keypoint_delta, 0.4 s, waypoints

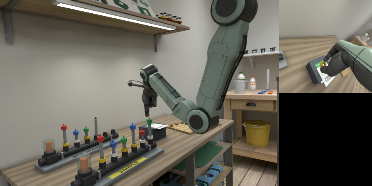R 31 221 1123, -7 100 5, 16 -4 99, 9, tips 19 36 149, 21 74 150, 8 54 76, -13 52 67. Base. Camera 378, -1 10 100, 100 6 0

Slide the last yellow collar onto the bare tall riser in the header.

R368473460500500503489500485t501510497i501490497m500499501r500499500 B500500500
